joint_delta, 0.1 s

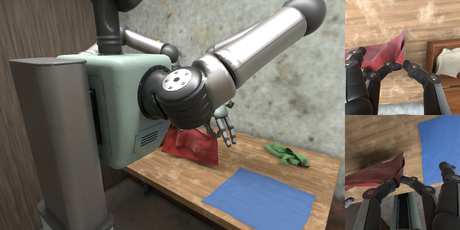R joints 125 29 -118 126 -64 21 -75, 409 -121 162, -3 0 -100, -20 -98 1, 0, tips 0 -13 145, 23 78 145, 0 2 143, -23 90 140. L joints 120 26 -111 123 -70 20 85, 419 97 164, -1 2 -100, 17 99 2, 0, tips 0 9 143, 23 -78 145, 0 -9 144, -23 -78 145. Torso joints 727. Base. Camera -295 -513 520, 72 62 -32, 65 -76 -2

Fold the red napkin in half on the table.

R496501509505490494588500t500523489i500501500m500480487r500500500 L504501497504503495423500t500486492i500500500m500527485r500501500 B500500500
